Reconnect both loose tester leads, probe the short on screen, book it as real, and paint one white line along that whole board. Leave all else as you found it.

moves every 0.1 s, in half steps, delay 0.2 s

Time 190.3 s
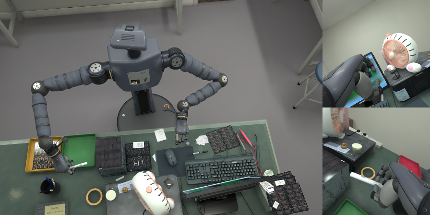C564 R365893354535594501526491404001t518534606i519557608m506545563r490543556l478542551e320840451 L509885384482566427495574568010t517471607i518435608m506457574r490459566l479461559e580881485

R602484523490498497500 L489570558483496512500
R605496523493498497500 L489562552484496510500
R606500524493498497500 L490548541488498508500
R606500524493498497500 L493532528491498505500
R606500521493500497500e514494457 L497516513e493506515
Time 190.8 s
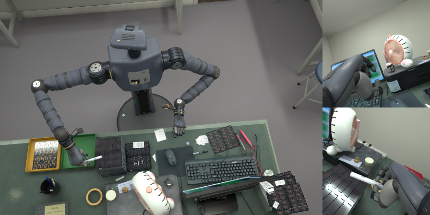C564 R389886360538592493527482406001t518534606i519557608m506545563r490543556l478542551e320840453 L506902399478552417484582556012t517472607i518434608m506457574r490459566l479461559e572893506

R606502521493500497500e520492447
R606500521493498497500
R604504524494498498500
R604506524493500497500
R604510527493500497500
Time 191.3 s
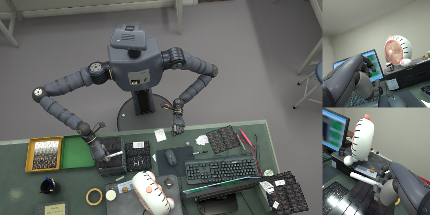C564 R418886366540591488529475408001t518534606i519557608m506545563r490543556l478542551e324839440 L505905402478549416483583553012t517472607i518434608m506457574r490459566l479461559e569895511

R603516529494500498500e557512420
R600524529496500499500
R599530531496500499500
R596536534496500499500
R593536534496500499500e588546435
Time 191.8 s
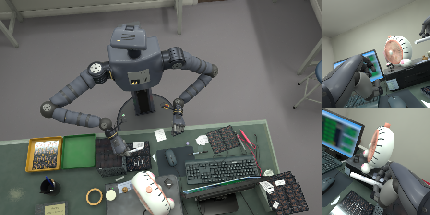C564 R446890373541589483528469409001t518534606i519557608m506545563r490543556l478542551e338842420 L505905402478549416483583553012t517472607i518434608m506457574r490459566l479461559e569895511

R593538534496500499500e593546442
R595538535497500497500e600546449
R595538535497500497500e602548459
R593538534496498499500e605546469
R593538534e604548479
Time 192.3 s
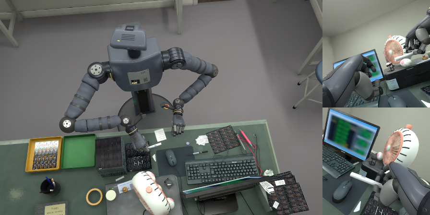C564 R472900382543588480528466410001t518534606i519557608m506545563r490543556l478542551e362854403 L505905402478549416483583553012t517472607i518434608m506457574r490459566l479461559e569895511

R592536533497500500500e602546487
R584534529496500499500e593540496
R564526523e571530501
R543518517t502507497e547520502
R521508509
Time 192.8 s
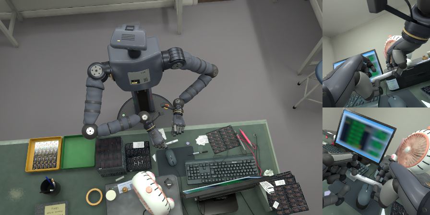C564 R496910390543587477529463412001t518534606i519557608m506545563r490543556l478542551e390866397 L505905402478549416483583553012t517472607i518434608m506457574r490459566l479461559e569895511

hold
hold
hold
L501502496501496498500
L502506488503492497500
